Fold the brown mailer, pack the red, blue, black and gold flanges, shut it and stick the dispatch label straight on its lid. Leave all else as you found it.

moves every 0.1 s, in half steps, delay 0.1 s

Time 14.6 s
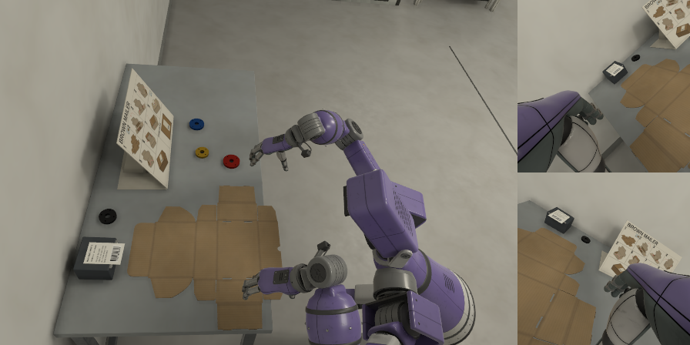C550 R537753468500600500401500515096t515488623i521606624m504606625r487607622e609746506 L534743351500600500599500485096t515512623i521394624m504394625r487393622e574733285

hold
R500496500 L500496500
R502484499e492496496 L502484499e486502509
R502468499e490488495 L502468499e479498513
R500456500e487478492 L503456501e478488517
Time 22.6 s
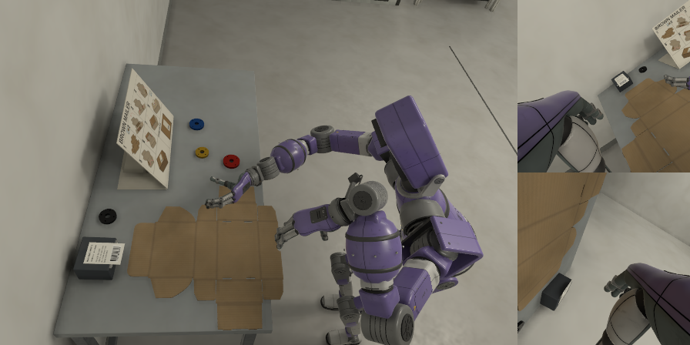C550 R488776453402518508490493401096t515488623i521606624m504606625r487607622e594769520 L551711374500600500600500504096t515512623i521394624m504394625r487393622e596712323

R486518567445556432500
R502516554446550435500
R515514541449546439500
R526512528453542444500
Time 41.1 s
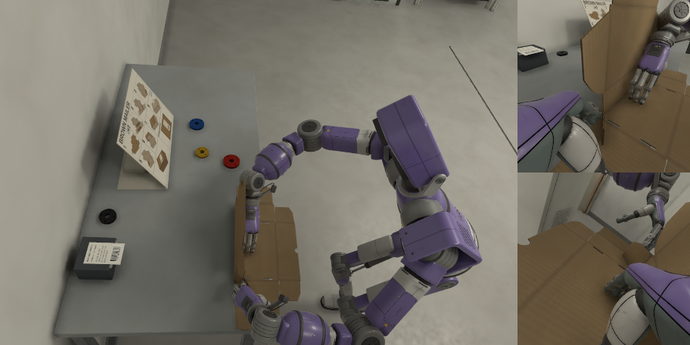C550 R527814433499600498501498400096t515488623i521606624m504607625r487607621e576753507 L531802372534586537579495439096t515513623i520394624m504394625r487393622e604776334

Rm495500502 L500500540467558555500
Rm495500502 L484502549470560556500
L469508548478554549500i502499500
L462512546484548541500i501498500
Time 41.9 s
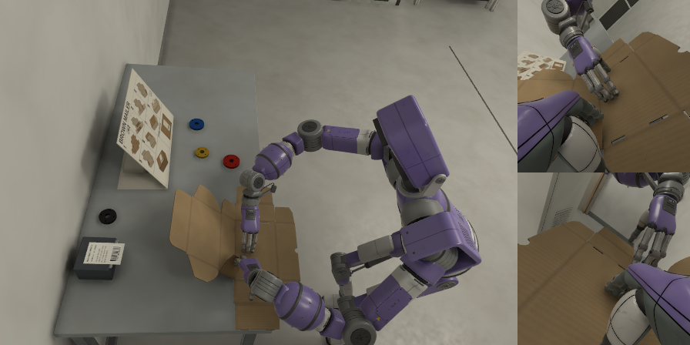C550 R527814433499600498501499400096t515488623i521606624m504607625r487607621e576753507 L523805386484599498521502402096t515513623i522395624m504394625r487395622e599776340

Rm495499502 L470526518495510506500r500497499
L478518511
Rm496499502 L494504500502498499500
L518484484505492496500
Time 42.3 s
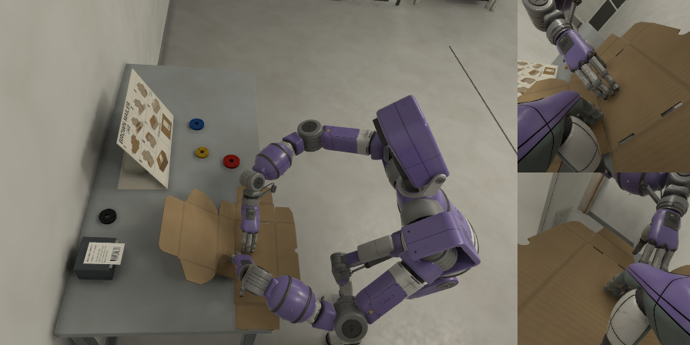C550 R527814433499600498501498400096t515488623i521606624m504607625r487607621e576753507 L517809390480598496514499401096t515513623i522395624m504394625r487393621e594776346

L538472467507482489500r500499500
L545474456510470480500
L544480448514456466500
L541488443522444449500r500501501
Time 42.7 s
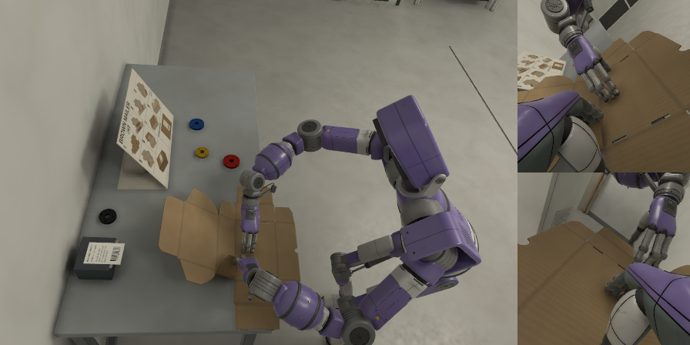C550 R527814433499600498501498400096t515488623i521606624m504607625r487607621e576753507 L524804385487599499526503404096t515513623i522395624m504394625r488392621e600777339

L534492430527438441500
Rm495498502 L528492409528448449500
L526490397529458459500r500501500
L533492407532460462500
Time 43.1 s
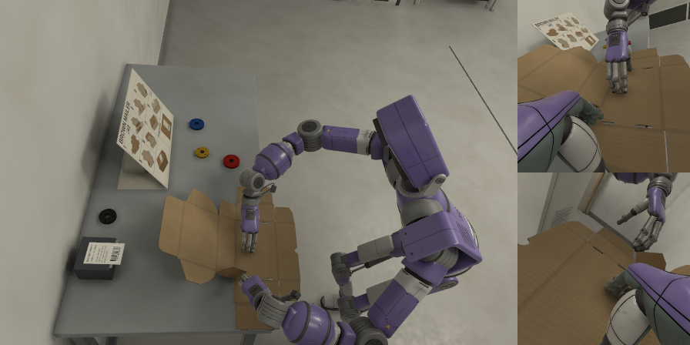C550 R527814433499600498501498400096t515488623i521606624m504607625r487607621e576753507 L533802373517597516560502420096t515513623i522395624m504394625r488392622e607776332

L548500441540464466500
L569506493549470476500
L586512533558470484500
L593514554559472487500
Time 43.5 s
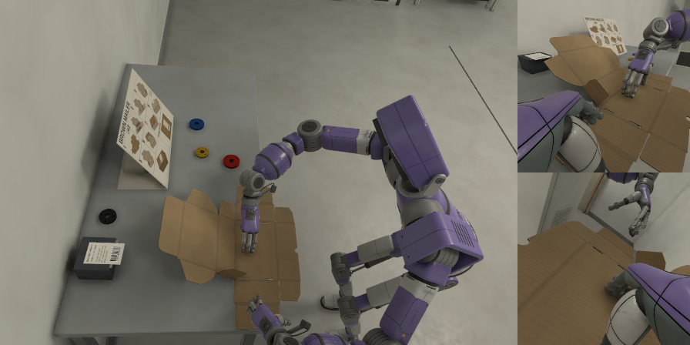C550 R527814433499600498501498400096t515488623i521606624m504607625r487607621e576753507 L546799360532579553582505443096t515512623i522395624m504394625r488393622e620779325

L597514561561472487500
L598514563563472486500
L598516565563472486500
L598518565563472486500
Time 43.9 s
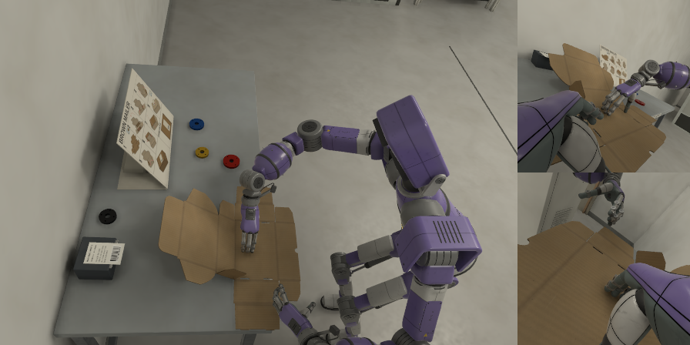C550 R527814433499600498501498400096t515488623i521606624m504607625r487607621e576753507 L566800373522546586593517467096t515512623i522395624m504394625r488393622e649792333

L597518566563474486500
L591524568563472486500e621508623
L575536571551476490500e596490591
L545560576528488495500e551488542
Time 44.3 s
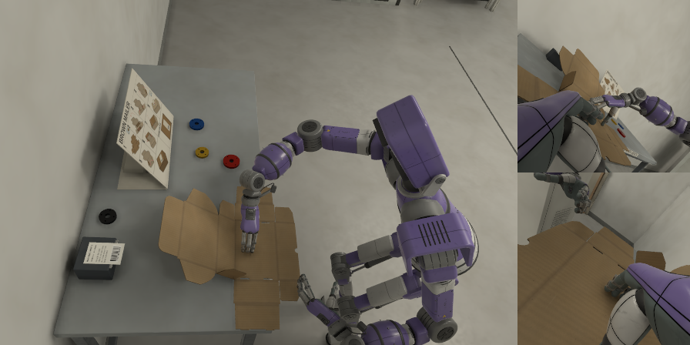C550 R527814433499600498501498400096t515488623i521606624m504607625r487607621e576753507 L586802387504501600599516496096t515512623i522395624m504394625r488393622e677798357

L519582580e508498512
L502592579e480510504
L487586578499500498500e463518501
L459564570e444526509
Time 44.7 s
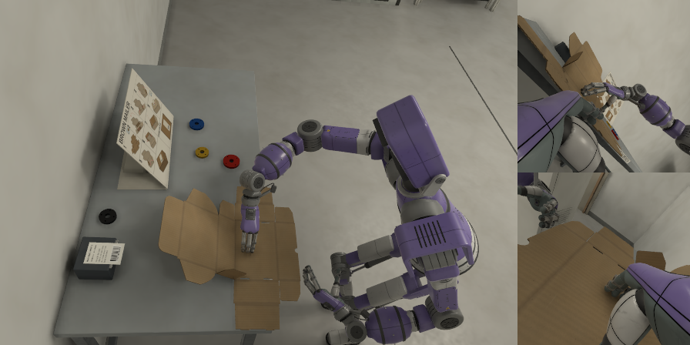C550 R527814433499600499501499400096t515488623i521606624m504607625r487607621e576753507 L592817404498488599599515503096t515512623i522395624m504394625r488393622e682797363

L439542557e435530521
L434522542
L450508527
L471502514
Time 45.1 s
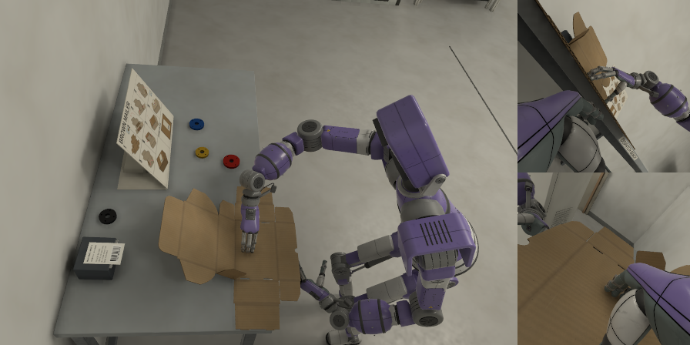C550 R527814433499600498501498400096t515488623i521606624m504607625r487607621e576753507 L582827417498488599599514503096t515512623i522395624m504394625r488393622e670803367

hold
hold
hold
hold
hold
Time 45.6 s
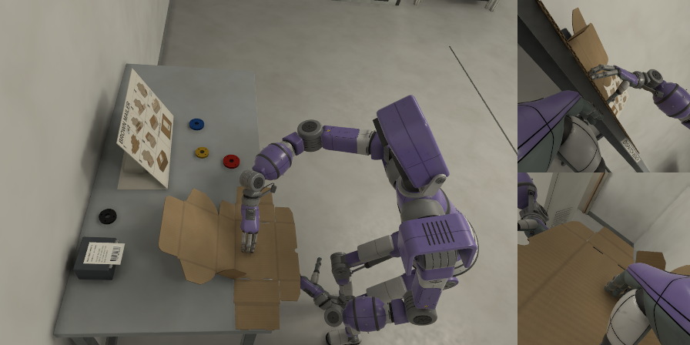C550 R527814433499600498501498400096t515488623i521606624m504607625r487607621e576753507 L579827418498489599599514503096t515512623i522395624m504394625r488393622e667804368

hold
L497502499
hold
Rm496498502 L497494499496502501500
L499484498490504503500
L503476503477508507500
Rm496498502 L505470509464512512500
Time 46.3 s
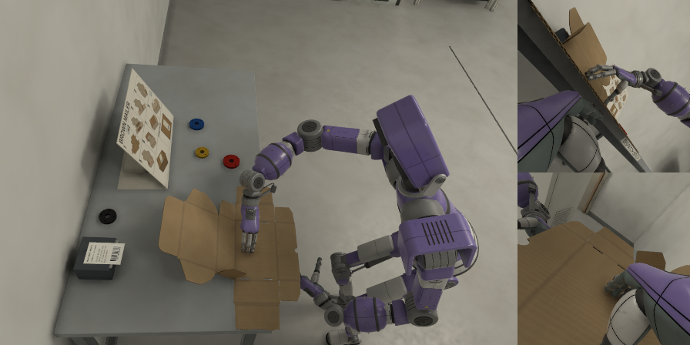C550 R527814433499600498501498400096t515488623i521606624m504607625r487607621e576753507 L579826418499491600599515502096t515512623i522395624m504394625r488393622e668803366

Rm496498502 L504462511456514514500
Rm496497503 L500456513452514520500
L494458513448518527500
L490464509444522535500i501499500
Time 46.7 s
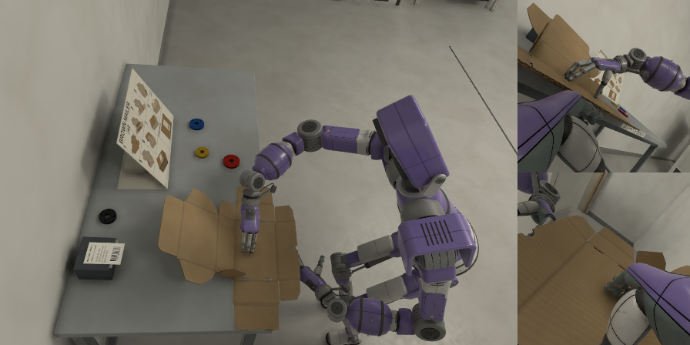C550 R527814433499600498501498400096t515488623i521606624m503607625r487607621e576753507 L581820420508518598597522488096t515512623i521395624m504394625r488393622e669800353

L486466509442524542500
L481464506442524548500m503498500
Rm498496502 L466460498446522549500m503497499
L449458491448520548500m503496499
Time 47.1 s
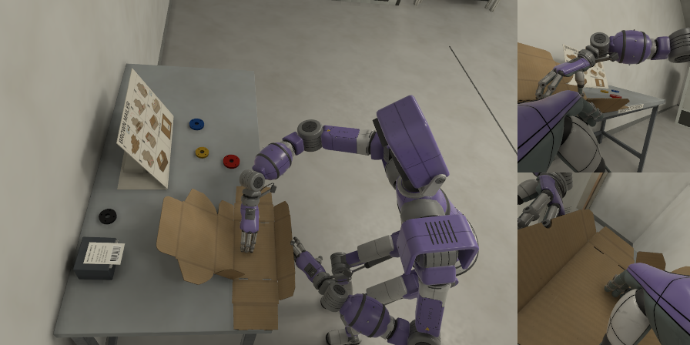C550 R526814433498600498500498400096t515488623i521606624m502608626r487607621e576753507 L579814422510563577583537458096t515513623i521394624m503396626r488393622e657795339

Rm499495502 L436464489451516543500m500498499
Rm500495502 L429472489454512540500m499500500
L432482492459506530500r499496498
L438486497460498519500
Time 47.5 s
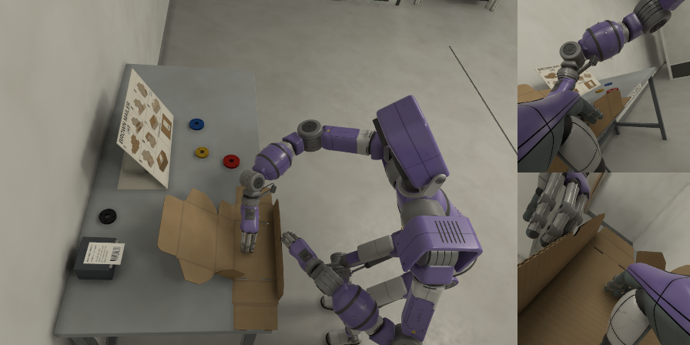C550 R526814433498600498500498400096t515488623i521606624m502608625r487607621e576753507 L567807419494587549563541435096t515513623i521394624m505393625r489397623e640793335

Rm500494502 L443498499463492510500r498493498
L446512501466490507500r497492498
Rm501494502 L456524501475486500500r496493498
L468528506481482493500r496494498
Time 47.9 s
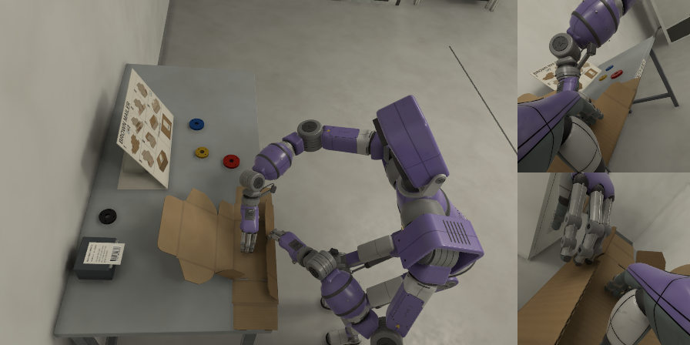C550 R526814433498600499500499400096t515488623i521606624m503608625r487607621e576753507 L555806418483596524562529427096t515513623i521394624m504393625r490394622e627794340

L480526504488482489500r496496499
Rm501493502 L486528502491486490500
Rm502493503 L496516495499500496500
Rm503492503 L510496491509518501500r494497501
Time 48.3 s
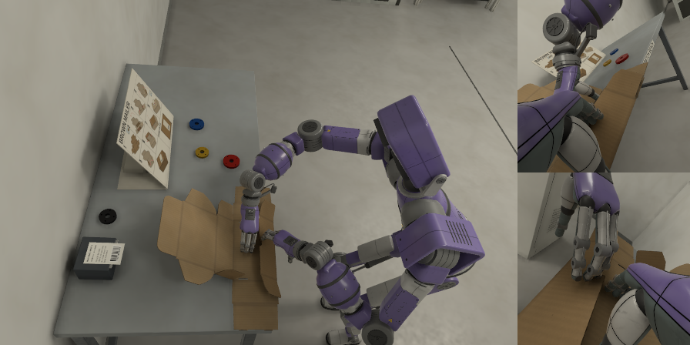C550 R526814433498600499499499400096t515488623i521606624m502608625r487607621e576752507 L552808419483597515569523431096t515513623i521394624m504393625r492392620e624796346

Rm503492503 L534488489527522498500r493498501
L561490493544516488500r494500501
Rm502492503 L580508500557504474500r496502501
Rm502491503 L585526502561496460500r498503501e606500477
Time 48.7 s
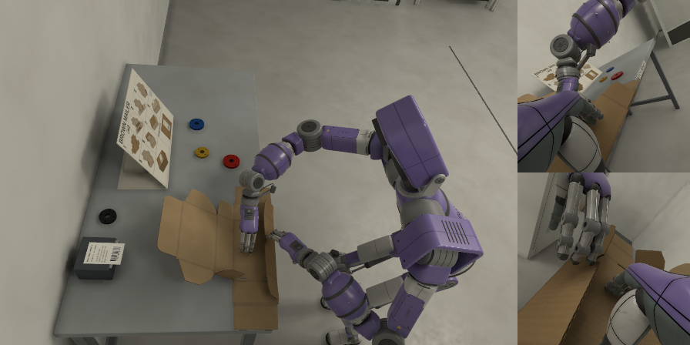C550 R526814433498600499499499400096t515488623i521606624m504608625r487607621e576752507 L559806418485593534561535429096t515512623i521394624m504393625r485389621e632793337

L571528478549492463500
L546520441530492476500r503502500
L533514412521494481500r504502500
Rm502490503 L530514396517496482500r504501500e563450453
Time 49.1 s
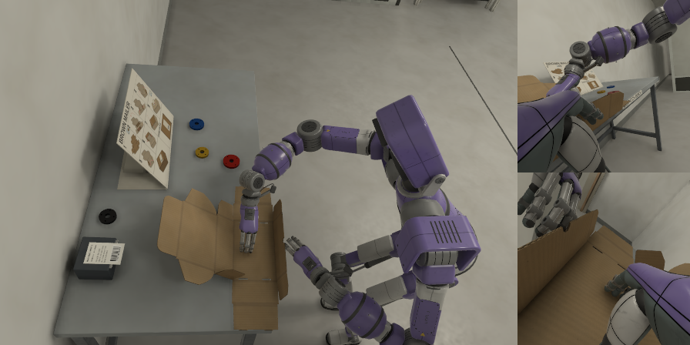C550 R526814433498600499499499400096t515488623i521606624m504608625r487607621e576752507 L574809414502578563572543445096t515512623i521394624m504393625r483392622e651790330

L521508395496496495500e551446454
L510504400469496508500e531430446
L503502405452498515500
L497502411449500516500
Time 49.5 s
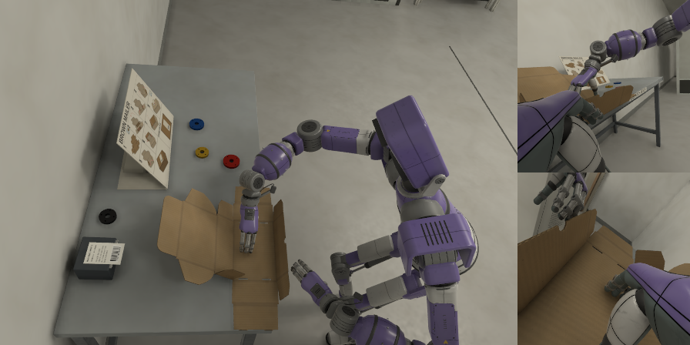C550 R526814433498600499499499400096t515488623i521606624m504607625r487607621e576752507 L579811392502580560575538447096t515512623i521394624m504393625r487393622e662777319

L495504424452500515500
Rm502490503 L496502440462500514500
L497500465477500507500
Rm502489504
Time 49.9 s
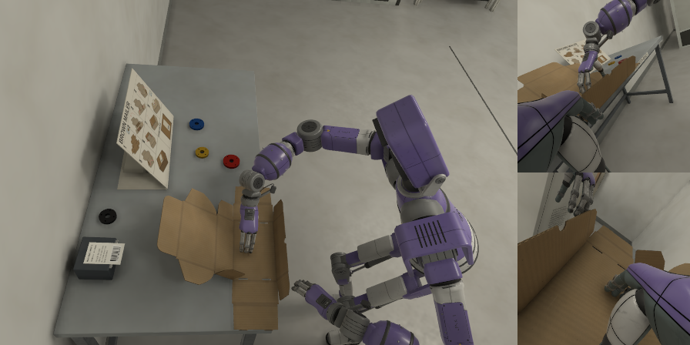C550 R526814432498600499499499400096t515488623i521606624m504607625r487607621e576752507 L579811377493594534572528437096t515512623i521394624m504393625r487393622e664763311

L497502499498500501500
hold
hold
hold
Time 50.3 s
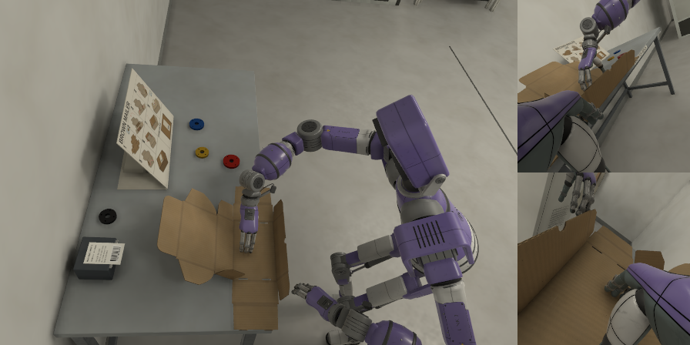C550 R526813432498600498499498400096t515488623i521606624m504607626r487607621e576752507 L579811373490596527571526435096t515512623i521394624m504393625r487393622e664762310

hold
hold
Rm502489502 L500500500
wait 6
L478502490499500498500
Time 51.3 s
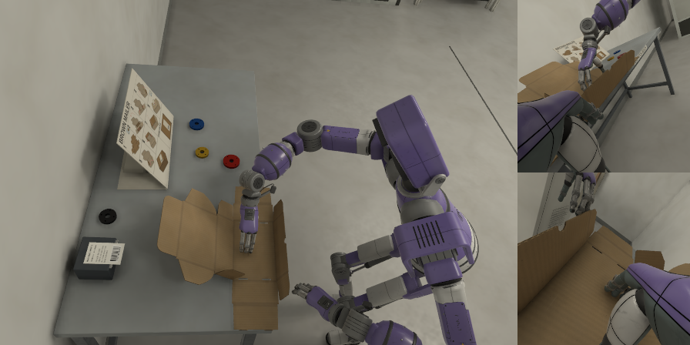C550 R526814432498600498499498400096t515488623i521606624m504607625r487607621e576752507 L579811373490596527571526435096t515512623i521394624m504393625r487393622e664762310

L455502483499500496500
L438492484499502496500
L429482489499502496500
L425480501498500492500
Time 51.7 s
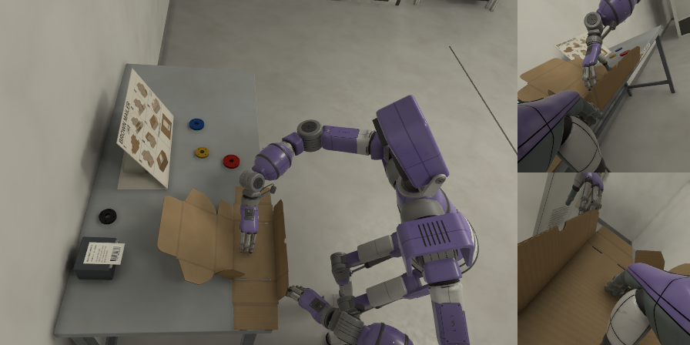C550 R526814432498600499499499400096t515488623i521606624m504607625r487607621e576752507 L571811371492596527571524434096t515512623i521394624m504393625r488393622e656763309

L426486513497498490500
L437488526496496487500
L453488532495494485500
L467488536493490483500
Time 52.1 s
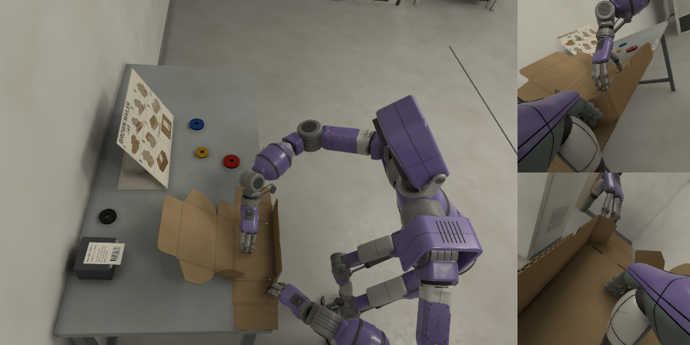C550 R526814432498600499499499400096t515488623i521606624m504606625r487607621e576752507 L557808373500597525573517434096t515512623i521394624m504395626r488393622e640769312

L476490537491488484500
L482492543489490487500i500497499
L487492550489490487500i500496499
L496494554491490490500i500496498
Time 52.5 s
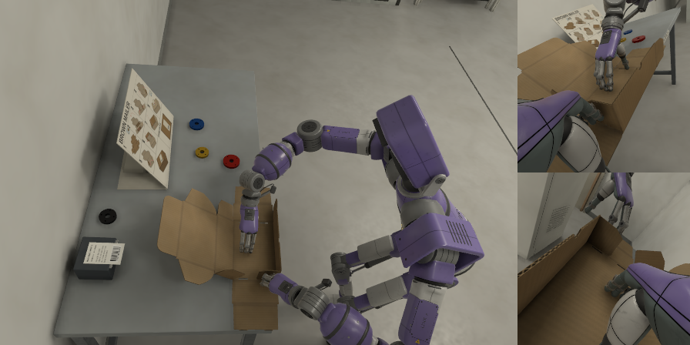C550 R526814432498600499499499400096t515488623i521606624m504606625r487607621e576752507 L553806379509598520579505439096t515512623i521397625m504394625r487393622e628773318

L507496554494492494500
Rm503489503 L518500551496494495500i501496499
L527504546496494495500
L534510540496496495500i502495498
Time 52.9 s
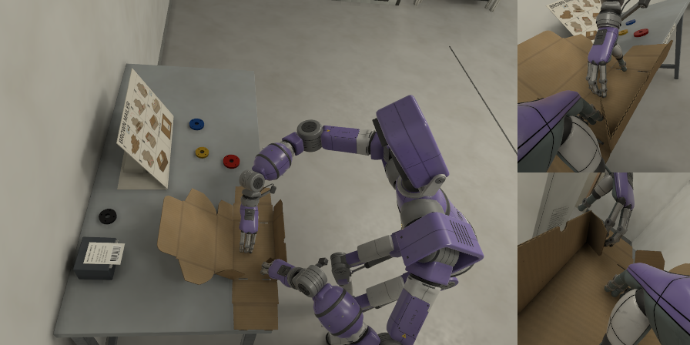C550 R526814432498600499499499400096t515488623i521606624m504607625r487607621e576752507 L554805392515598515583496444096t515513623i520396625m504394625r487393622e620777324

L538514532499496496500
L530512522
L513508508i501500500
L478496484501504502500i501501501
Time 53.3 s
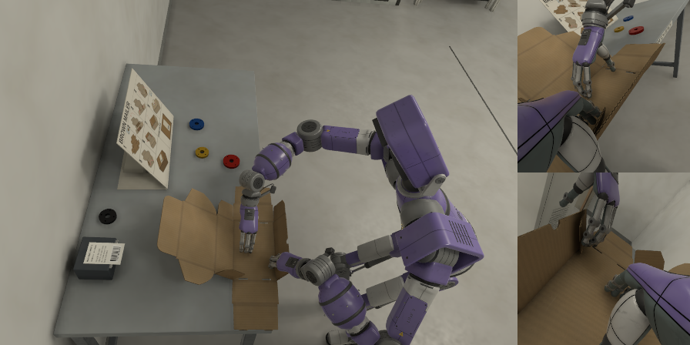C550 R526814432498600498499498400096t515488623i521606624m504607625r487607621e576752507 L561807399516598514585493447096t515513623i521391623m504394625r487393622e622780326

L452488461503506503500i500502501
L447488439504508505500i500503501
Rm502488502 L462496428504510507500i499503501
L483504428508510512500
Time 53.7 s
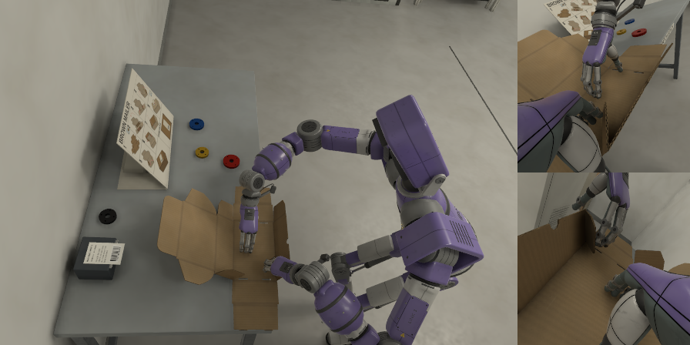C550 R526814432498600498499498400096t515488623i521606624m505607625r487607621e576752507 L554805391515598515583496444096t515512623i522393623m504394625r487393622e621777323

L505508429511512515500
Rm501488503 L532502423511512515500
L552496418512508513500t500497501i500505501m500503500r500503500
L553494435527494506500t500495501m500505500r500505500e597440454
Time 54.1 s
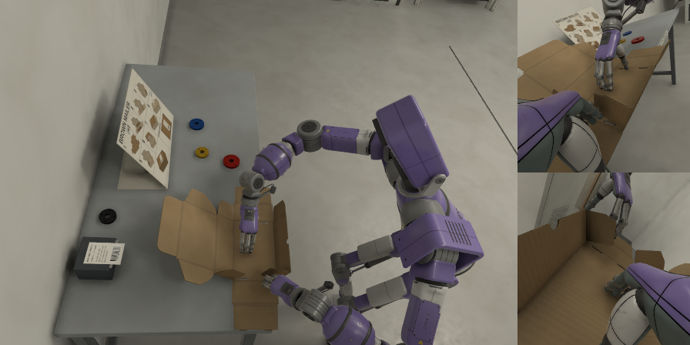C550 R526814432498600498499498400096t515488623i521606624m504606625r487607621e576752507 L553806378507598520578507438096t515512623i521394624m504394625r487393622e633769314

L544498459542480499500i500504501m500505500e591470482
L536502474554470493500t500497501i500502501m500501500r500503500e590512507
L530506482562464489500i500501500m500501500
L529508486565462486500m500501500
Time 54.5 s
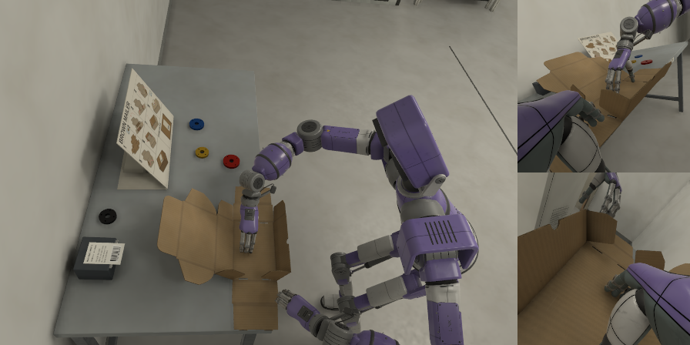C550 R526814432498600499499499400096t515488623i521606624m504607625r487607621e576752507 L565804366500588547583526451094t515508624i521399625m504398625r488398622e653762308

L530508488563462486500
L534510493565462488500i500499500
Rm502488503 L532512496565462488500
Rm502488504 L529514499565462488500
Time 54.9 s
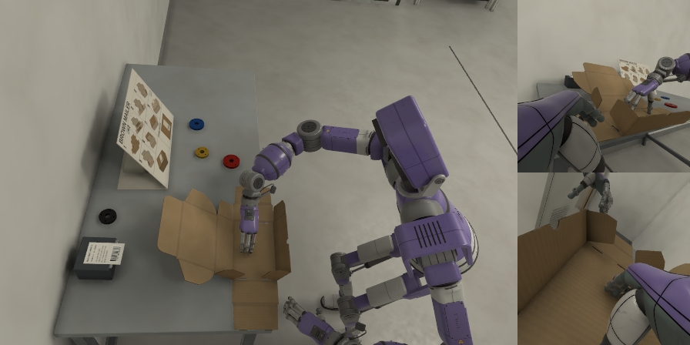C550 R526814432498600499499498400096t515488623i521606624m504607625r487607621e576753507 L570804365490563577594532485092t515507625i521400625m504399625r488399622e671776322

L525518500565462488500
L522520503566462489500e551542599
L516526505564464490500t500501500r500499500
L504558507554470493500
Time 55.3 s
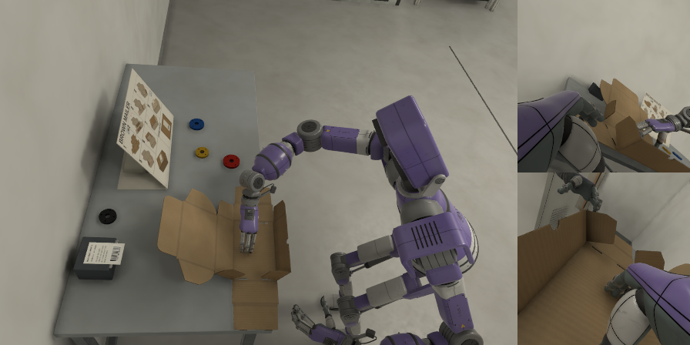C550 R526813432498600498499498400096t515488623i521606624m504607626r487607621e576753507 L576805365466518592593519530093t515507625i521399625m504399625r488399622e684787342

L486586509543476497500
Rm503488502 L455582510528482497500
L431562507518490498500
L427536502
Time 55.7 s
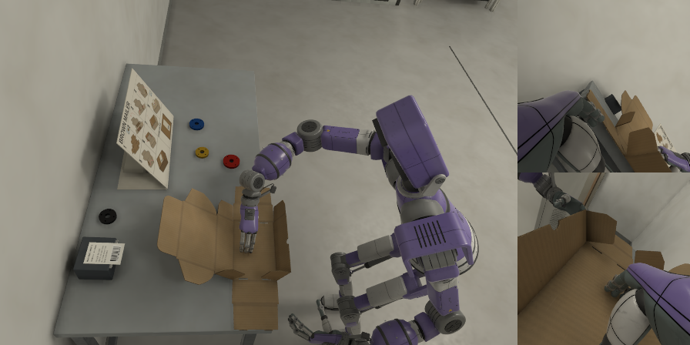C550 R526813432498600498499498400096t515488623i521606624m504607626r487607621e576752507 L572819367449489586586503551093t515508624i521399625m504399625r488398622e680797361

L439512500e450514489
L464502499
hold
hold
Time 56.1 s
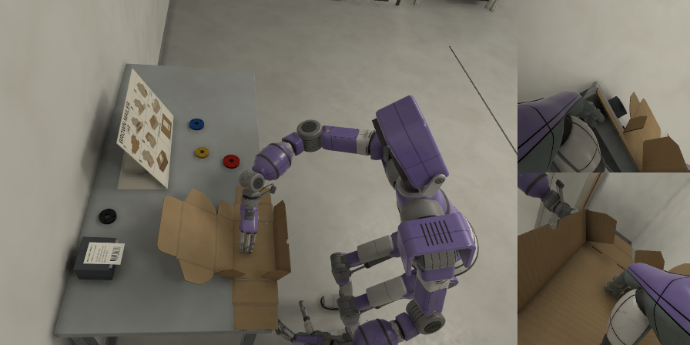C550 R526814432498600498499498400096t515488623i521606624m504606625r487607621e576752507 L560823367448486584585501552093t515508624i521399625m504399625r488398622e669802361

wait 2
L497500499
Rm502488502
hold
Rm501488503 L496490495496502499500
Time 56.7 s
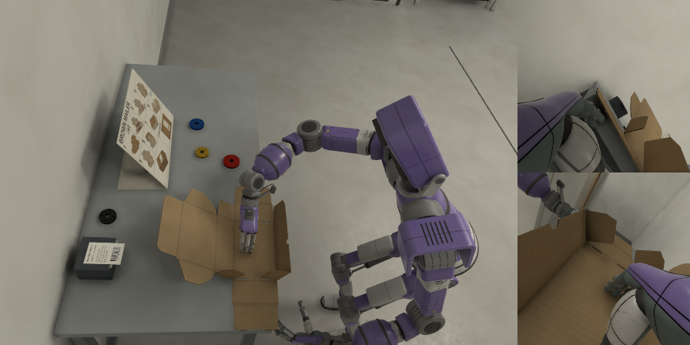C550 R526814432498600498499498400096t515488623i521606624m504606625r487607621e576752507 L560823367448486584585501552093t515508624i521399625m504399625r488398622e669802361

L493474490489506499500t500499500
L493462485479512500500r500501500
Rm502488503 L491454484469518501500i500501500m500499500r500500499
L485450486458524507500t500499500r500501499
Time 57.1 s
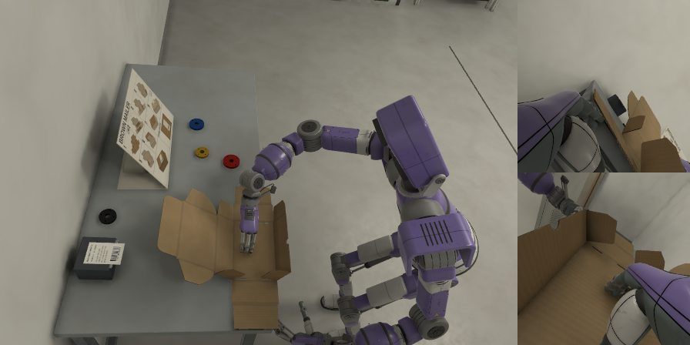C550 R526814432498600499499499400096t515488623i521606624m504607625r487607621e576752507 L560819365452493587587504549091t515507624i521400625m504402626r487399622e670800355

L475446489452530515500i500501500m501498499
L464444493446536528500t500498500m501501499r500500499e438470419
L451438499439542540500t500490502i500505501m500506500r500497499
L450442508437548545500t500477502i500512502m500509500
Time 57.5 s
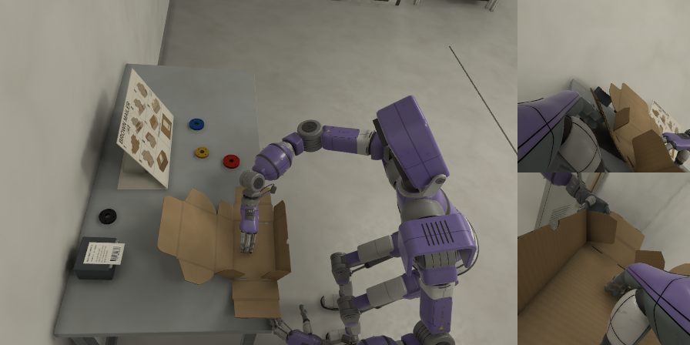C550 R526814432498600499499499400096t515488623i521606624m504607625r487607621e576752507 L558810363466516593593521530089t515506624i520402626m504402625r487404622e664793338

L453444517441552546500t501465500i500519502m500512500r500505500
L450440528444558549500t501468497i500517500m500511499r500504500
L452446540449560546500t502472493i500517498m500511499r500506500
L454450553455552542500t499516499i502496498m500502501r500509500
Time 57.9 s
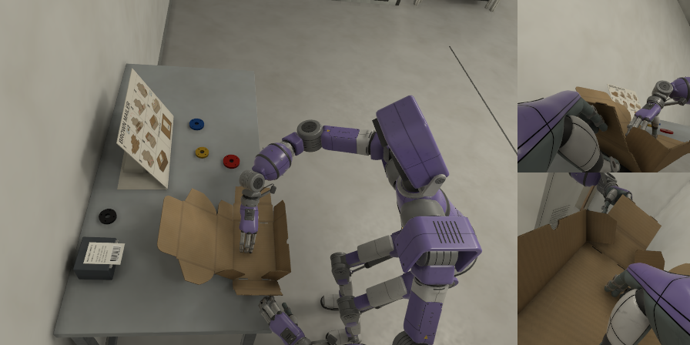C550 R526814432498600499499499400096t515488623i521606624m504606625r487607621e576752507 L547798366491553584578557473039t516473625i520421628m504416625r487408621e641788328

L457456562455542537500t499518501i502494498m500502501r500511501
L461468569465538534500t498519502m500502501r500510500
L467482567478534530500i501497499r500505500
L489500518499508509500t500508500i500491500m500496500r500496500
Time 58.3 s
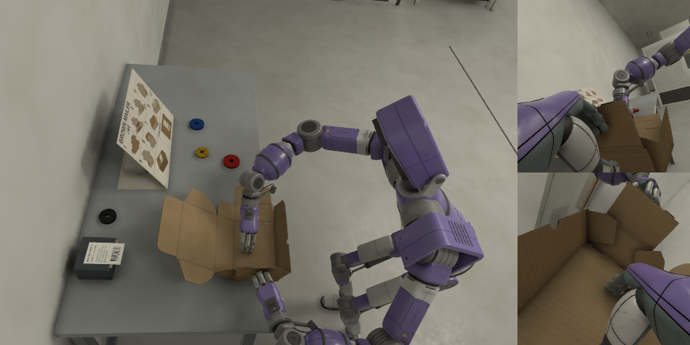C550 R526814432498600499499499400096t515488623i521606624m504606625r487607621e576752507 L539790377498576565544559432046t515482624i521422625m504420625r487420622e619781328

L522516451520474477500t500502500i500495500m500498500r500499500
L540528422532456462500t500506500i500491500m500495500r500495500
L537534440535458466500t500501500i500496500m500499500r500499500e597520482
Rm502488503 L530538457534460468500t500507500i500491500m500494500r500494500
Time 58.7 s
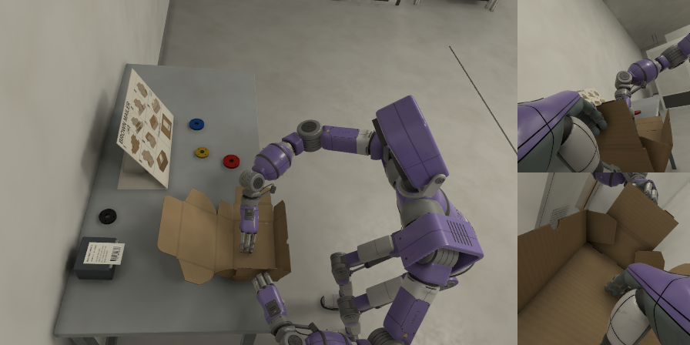C550 R526814432498600499499499400096t515488623i521606624m504606625r487607621e576752507 L542792373497570571555561443055t515487625i522416625m504418626r487418622e625783327

L529538459535462470500t500502500i500497500m500499500r500499500
L531534438535464470500t500506500i500493500m500494500r500494500
L530526411533466471500t500503500i500501501m500498500r500498500
L521510401527474473500t500507500i500498501m500493500r500493500
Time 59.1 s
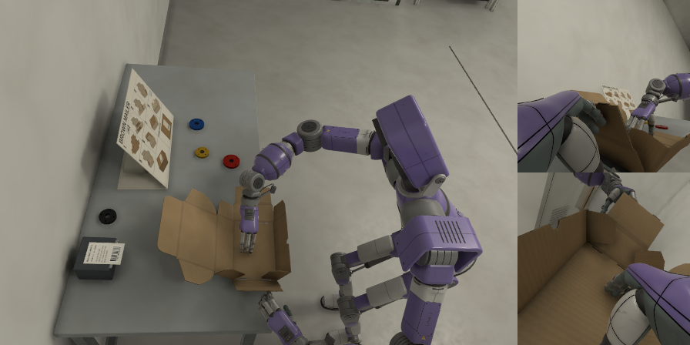C550 R526814432498600498499498400096t515488623i521606624m504607625r487607621e576752507 L548798363489551585580556477066t515492625i522408625m504414626r487414622e643787327

L510494413517484476500t500511500i499495501m500489500r500489500
L494474441495504483500t500515499i500488499m500484500r500485500
L481458473468530493500t500513498i500489498m500486499r500486499
R506520506 L470446493456546499500
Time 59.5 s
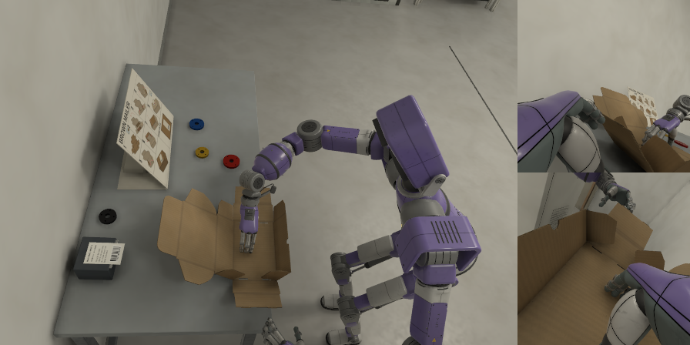C550 R526814432498600499499498400096t515488623i521606624m504606625r487607621e576752507 L551797345487544589590543492089t515505625i521401626m504402626r487401622e647783322

R506510506 L465442501450548501500r500497500
R506500506 L464438507450548501500m500499500
R506492506 L467434508451548503500
R506494519 L468436510451548503500
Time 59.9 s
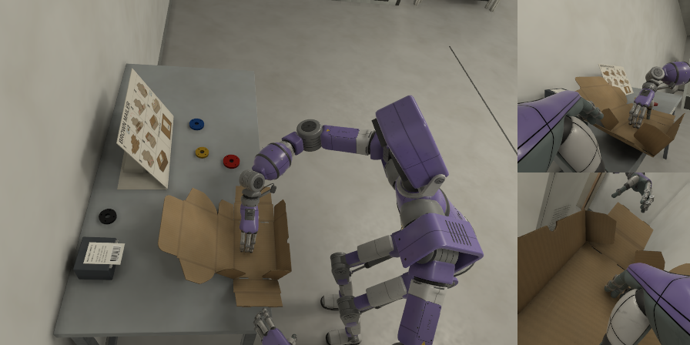C550 R526813433499600501499501400096t515488623i521606624m505602627r487607621e576752507 L545786344515572568579533449096t515512623i521394624m504393625r487393622e626768315

R510496537m500498500 L467440515451548503500
R514498556m499508498e518488545 L469446529453548504500
R517500568m498511497 L470452545457546510500e419446536
R517500574 L475472573468540517500e446462528
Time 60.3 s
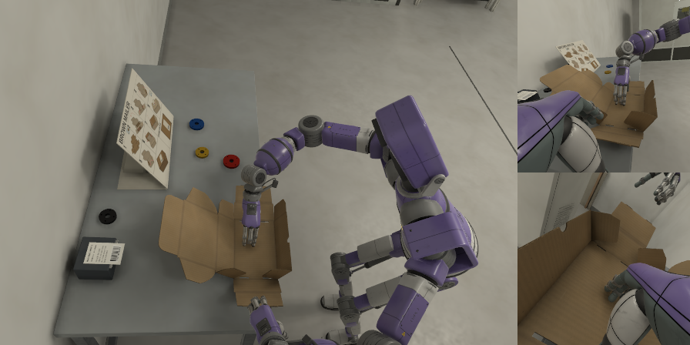C550 R528812438500600503499503400096t515488623i521606624m506595628r487607621e578750512 L540776346530588536558513419096t515512623i521394624m504393625r487393622e604755320

R517500574 L478492603482532523500e466490525
R517500568m500502500 L484510623489528525500
R515498560 L484512629491526526500
R510500539 L486514628493526525500
